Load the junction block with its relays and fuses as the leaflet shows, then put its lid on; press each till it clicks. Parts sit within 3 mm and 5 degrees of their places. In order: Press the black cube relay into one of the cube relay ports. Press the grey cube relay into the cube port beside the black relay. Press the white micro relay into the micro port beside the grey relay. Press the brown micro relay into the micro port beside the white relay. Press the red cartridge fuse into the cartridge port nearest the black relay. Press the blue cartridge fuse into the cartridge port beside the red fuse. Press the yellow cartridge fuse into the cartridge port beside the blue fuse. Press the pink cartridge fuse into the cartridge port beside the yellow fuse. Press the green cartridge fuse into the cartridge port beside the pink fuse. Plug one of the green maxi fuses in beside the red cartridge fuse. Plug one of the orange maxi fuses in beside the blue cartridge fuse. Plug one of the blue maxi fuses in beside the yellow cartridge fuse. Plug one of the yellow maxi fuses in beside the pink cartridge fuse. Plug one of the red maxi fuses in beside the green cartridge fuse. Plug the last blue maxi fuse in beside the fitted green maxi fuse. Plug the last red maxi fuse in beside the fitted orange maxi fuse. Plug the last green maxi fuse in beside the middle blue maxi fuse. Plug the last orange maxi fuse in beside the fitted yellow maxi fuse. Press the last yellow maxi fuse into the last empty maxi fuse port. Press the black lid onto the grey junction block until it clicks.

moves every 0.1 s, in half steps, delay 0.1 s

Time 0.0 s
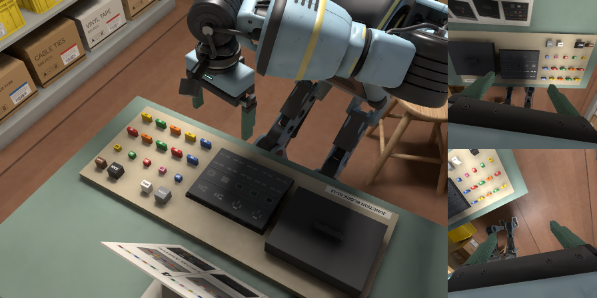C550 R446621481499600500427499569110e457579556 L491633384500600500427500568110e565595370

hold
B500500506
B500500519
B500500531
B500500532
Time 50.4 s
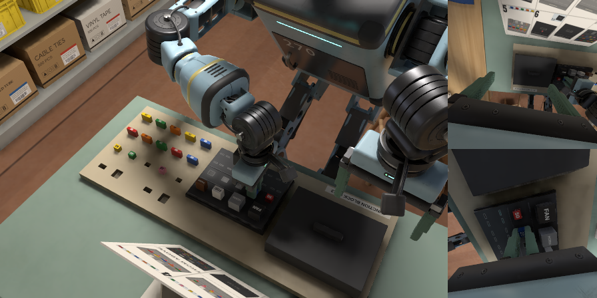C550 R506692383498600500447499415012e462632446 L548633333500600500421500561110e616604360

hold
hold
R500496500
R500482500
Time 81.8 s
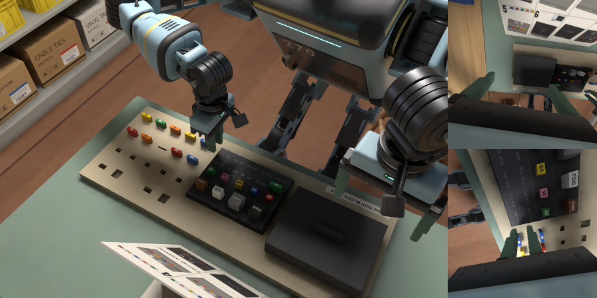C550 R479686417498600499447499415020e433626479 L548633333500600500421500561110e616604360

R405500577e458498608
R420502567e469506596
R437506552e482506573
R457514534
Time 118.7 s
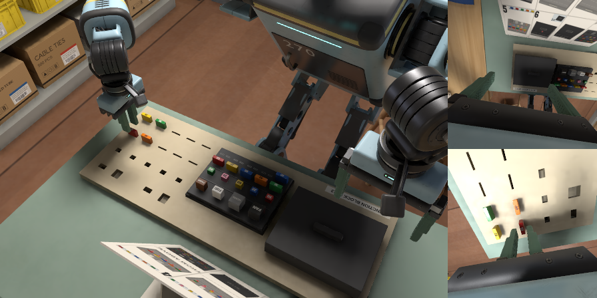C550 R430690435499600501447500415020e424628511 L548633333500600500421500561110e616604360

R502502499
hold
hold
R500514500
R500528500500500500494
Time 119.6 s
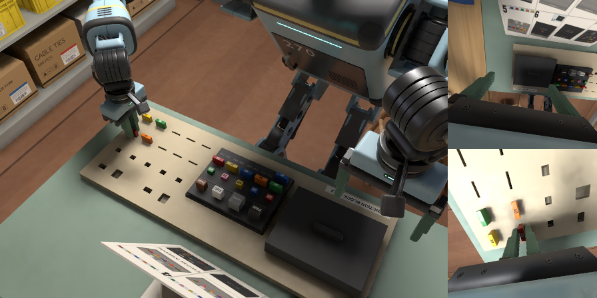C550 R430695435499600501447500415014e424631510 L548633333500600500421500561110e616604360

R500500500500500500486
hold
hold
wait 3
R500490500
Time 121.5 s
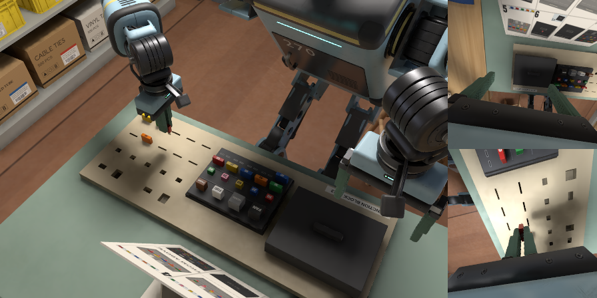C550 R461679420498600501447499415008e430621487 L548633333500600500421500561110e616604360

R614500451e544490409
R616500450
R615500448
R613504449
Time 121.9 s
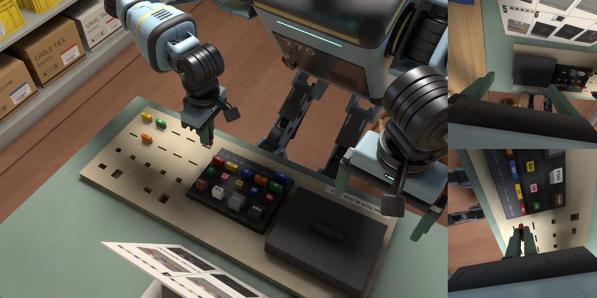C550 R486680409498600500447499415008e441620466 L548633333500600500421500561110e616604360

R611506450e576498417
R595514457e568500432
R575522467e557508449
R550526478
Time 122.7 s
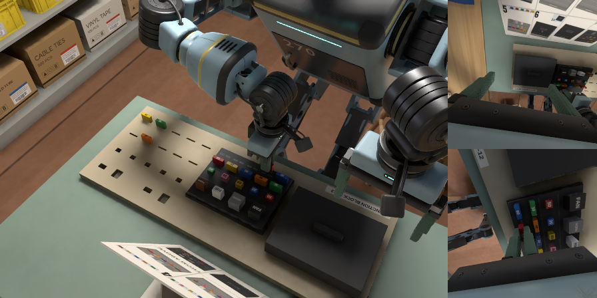C550 R514687396498600500447499415008e459623448 L548633333500600500421500561110e616604360

hold
hold
hold
R499502498
R499506498
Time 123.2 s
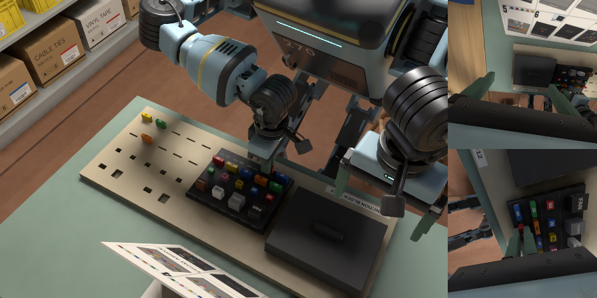C550 R514688396498600500447499415008e459623448 L548633333500600500421500561110e616604360

R500510500
R501512502
R500518500
R500524500
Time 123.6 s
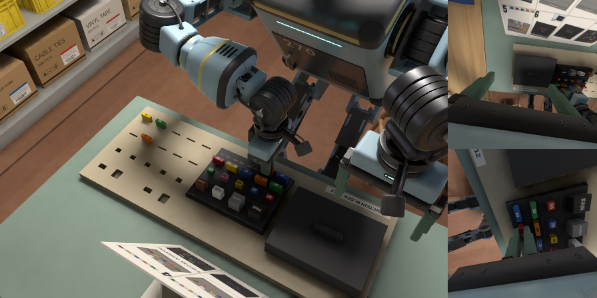C550 R514690396498600500447499415008e459625448 L548633333500600500421500561110e616604360

R500526500
R500528500
R500524500
hold
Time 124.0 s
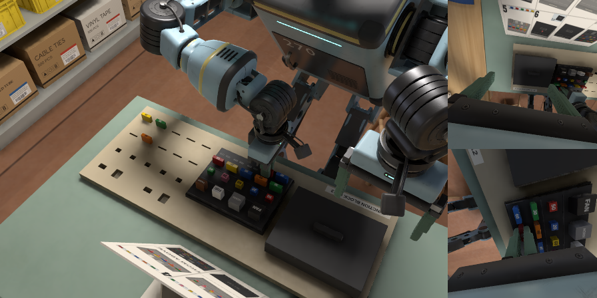C550 R514691396498600499447498415008e459626448 L548633333500600500421500561110e616604360

hold
R498512501
R500504500502500499512
R500502500
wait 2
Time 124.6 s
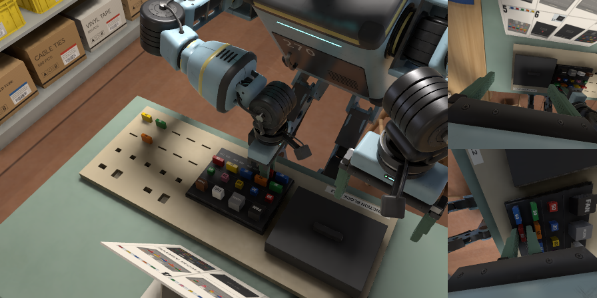C550 R514692396498600500447499415020e459626448 L548633333500600500421500561110e616604360

R500496500
R500478500
R498460501
R492464506e495474507
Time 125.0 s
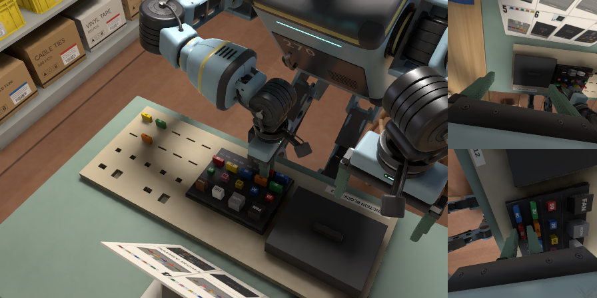C550 R514687396498600500447499415020e459624448 L548633333500600500421500561110e616604360

R482480512498500501500
R463492524
R446496535
R428500547
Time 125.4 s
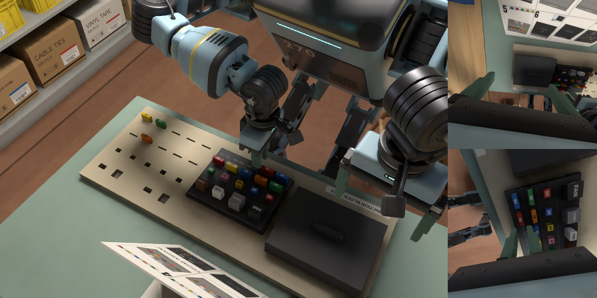C550 R507684401498600499447498415020e452621454 L548633333500600500421500561110e616605360

R416500556e432496572
R410500561e434494580
R410500561e439500585
R410502561502500499500e444506586
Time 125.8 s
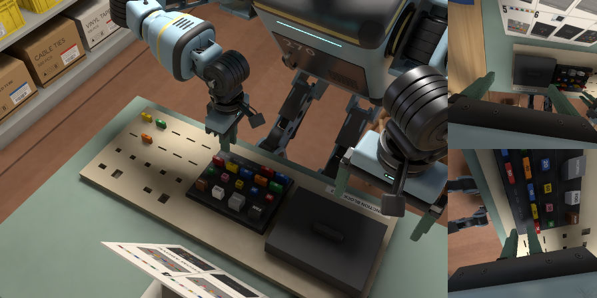C550 R490684412498600499447498415020e441621467 L548633333500600500421500561110e616604360

R409500560e450504594
R409500559e458506595
R409500559e465508596
R410500561e474504595
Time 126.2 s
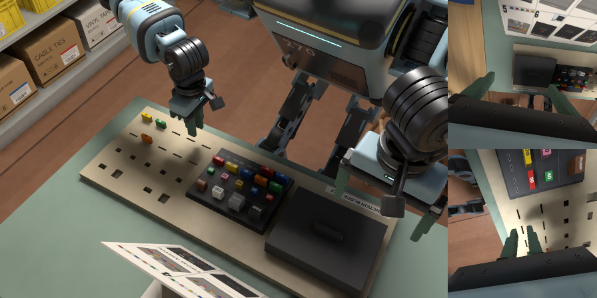C550 R470684426499600499447499415020e429622488 L548633333500600500421500561110e616604360

R412502560
R424510549
R441516538
R459520526
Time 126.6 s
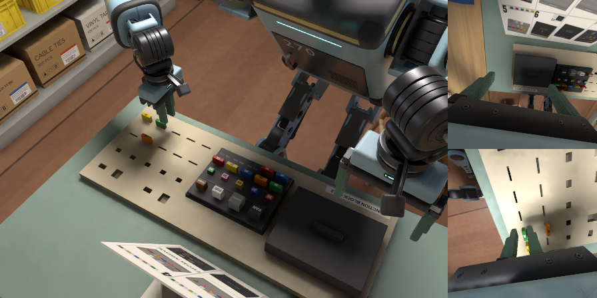C550 R451686439499600500447499415020e424625511 L548633333500600500421500561110e616604360

R476522515
R489520506
R496514502
R500508500
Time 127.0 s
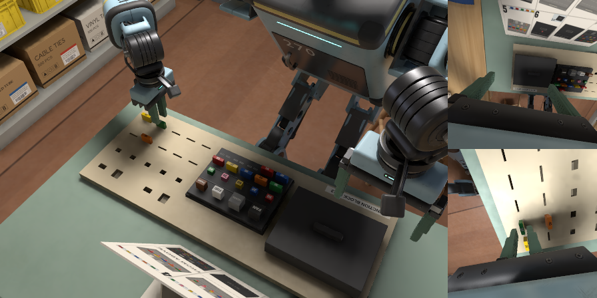C550 R448690441499600500447500415020e424627514 L548633333500600500421500561110e616604360

hold
hold
hold
R501514502
R501528502500500500494
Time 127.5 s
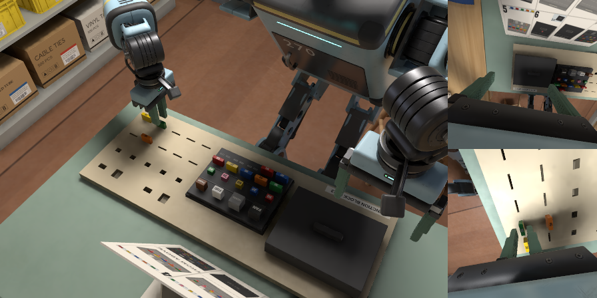C550 R448691441499600500447499415020e424628513 L548633333500600500421500561110e616604360

R500526500
R499514498e501498497
R500506500
hold
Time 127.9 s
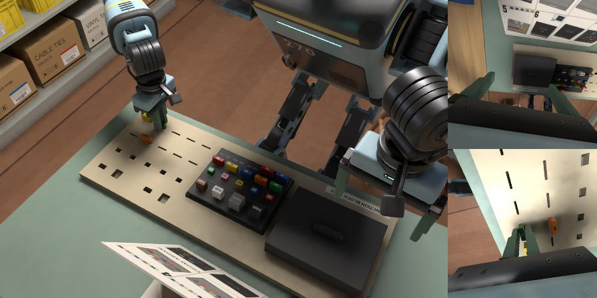C550 R448695441499600500447500415014e424629513 L548633333500600500421500562110e616603361

hold
R500500500500500500486
hold
hold
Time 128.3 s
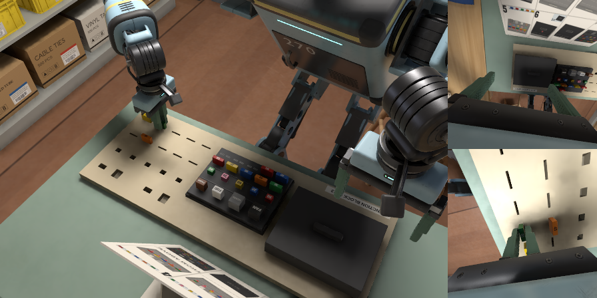C550 R448696441499600500447500415008e424629513 L548633333500600500421500561110e616604360

hold
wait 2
R500488500
R500476500
R500466500
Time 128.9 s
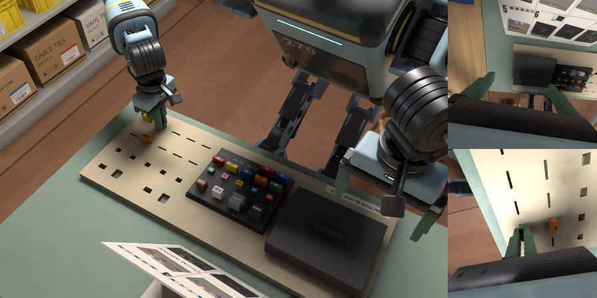C550 R448694441499600500447500415008e424628513 L548633333500600500421500561110e616604360

R500462500
R509462495
R520464487
R538466473
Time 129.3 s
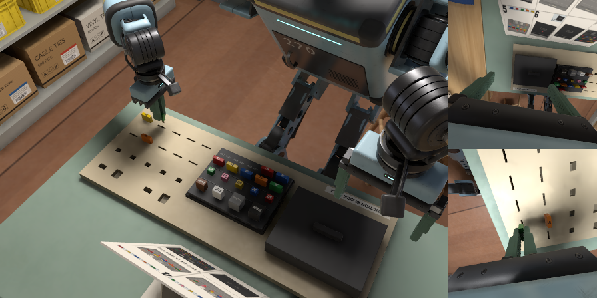C550 R449686440499600500447500415008e424625512 L548633333500600500421500561110e616604360

R555470462e508476443
R575478449e514478420
R588488440e522482405
R593496437e530486398
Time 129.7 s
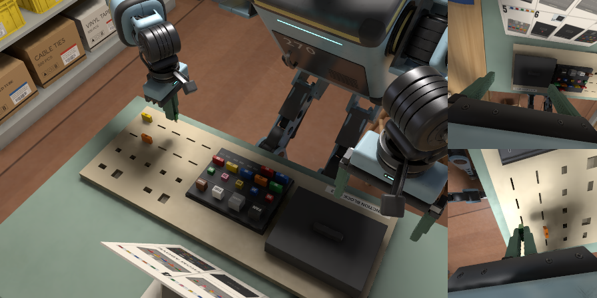C550 R463680431499600500447500415008e427620495 L548633333500600500421500561110e616604360

R593500437e534492403
R593500437e543492402
R593502437
R593504437
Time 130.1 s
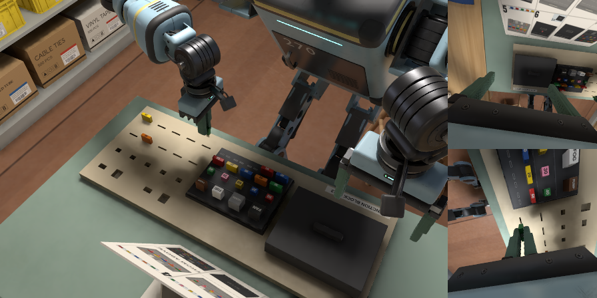C550 R483680417498600500447499415008e437619473 L548633333500600500421500561110e616603360

R590510439
R577514448e557504429
R562520458e547504448
R540524472
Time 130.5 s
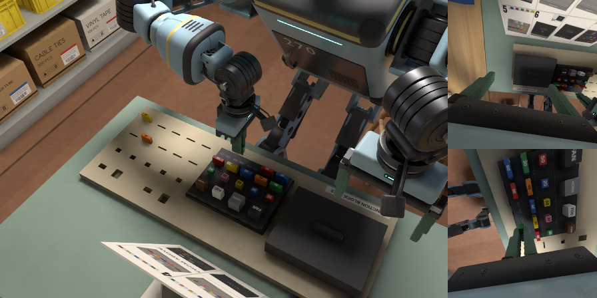C550 R502682404498600500447499415008e449620457 L548633333500600500421500561110e616604360

R523524483
R510518493
R502514499
R498508501
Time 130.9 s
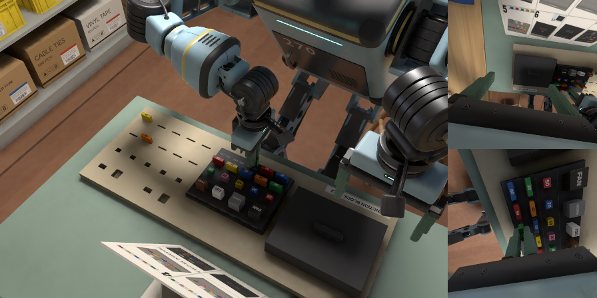C550 R506687401499600500447499415008e452623454 L548633333500600500421500561110e616604360

hold
R500500500
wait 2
R500502500
R500506500
R500510500
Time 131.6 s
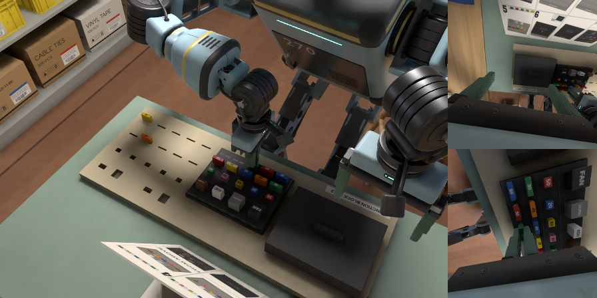C550 R506688401499600500447499415008e452623454 L548633333500600500421500561110e616604360

R500512500
R500516500
R500524500
R500526500
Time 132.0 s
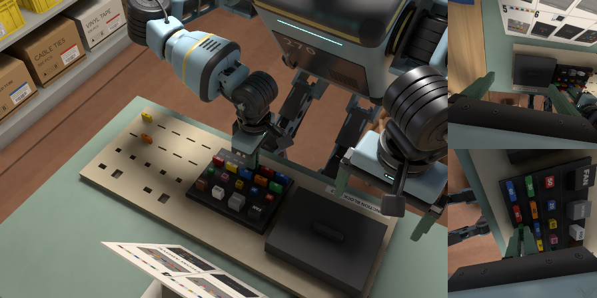C550 R506690401499600499447499415008e452625454 L548633333500600500421500561110e616604360

R500528500
R500522500
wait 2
R500512500
R500504500502500499512
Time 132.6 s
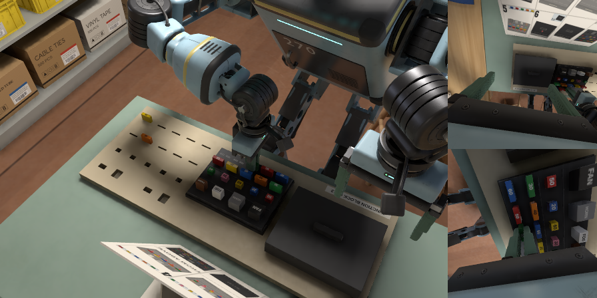C550 R506691401498600499447499415008e452625454 L548633333500600500421500561110e616604360

R500502500
hold
hold
R500496500
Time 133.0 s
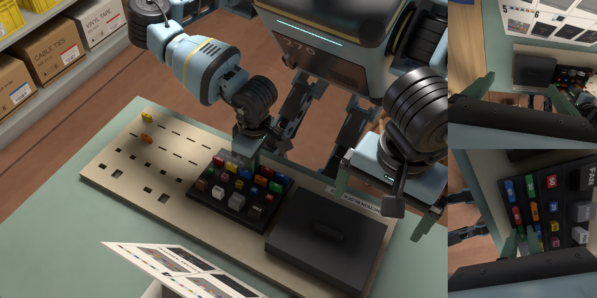C550 R506692401499600500448499415020e452626454 L548633333500600500421500561110e616604360

R500478500
R498462501
R491464505498500501500e494474510
R478478509e486482516
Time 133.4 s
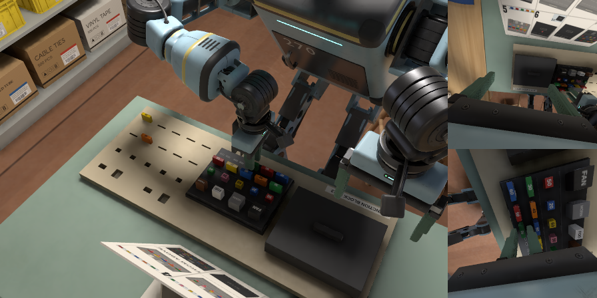C550 R506686401499600500447499415020e451622455 L548633333500600500421500561110e616604360

R457490516e469490532
R436498525
R416500533
R402500541
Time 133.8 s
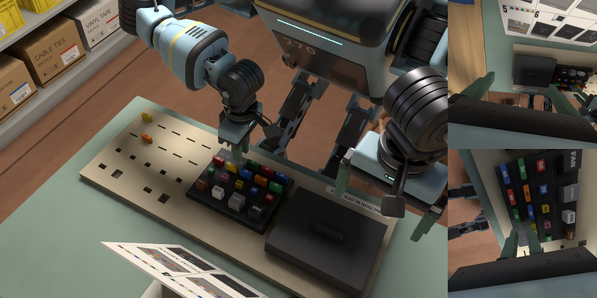C550 R495684406499600499448498415020e442621465 L548633333500600500421500561110e616603360

R394500543e446498581
R394500543
R395500542
R395500542
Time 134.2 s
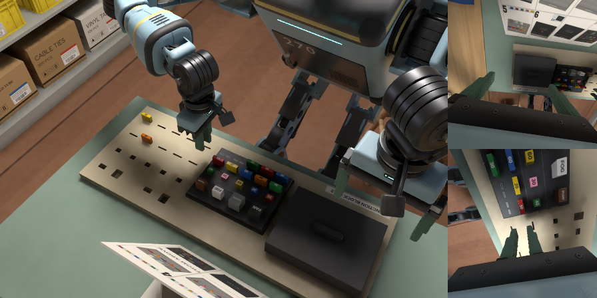C550 R472684415499600499447499415020e431622483 L548633333500600500421500561110e616603360

R394500543e472504576
R395502542e478500573
R412508535
R431516528
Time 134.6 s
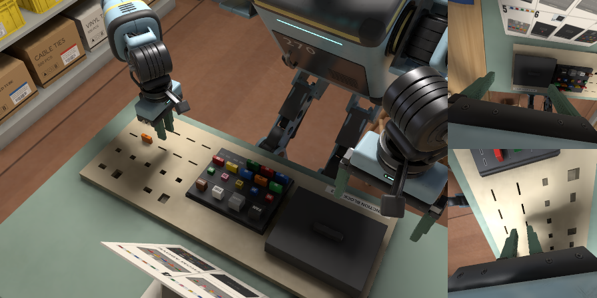C550 R449685425499600500447499415020e426624499 L548633333500600500421500561110e616604360

R453520518
R472522511
R488520504
R496516502
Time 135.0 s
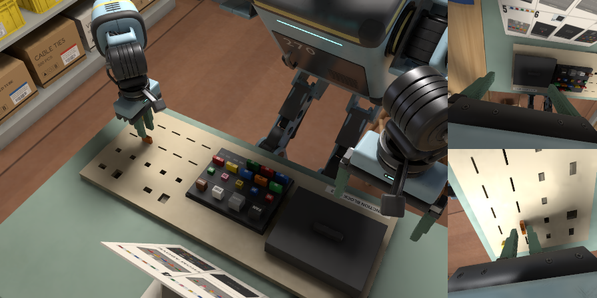C550 R440689428499600500447500415020e425626503 L548633333500600500421500561110e616604360

hold
hold
hold
R502514499
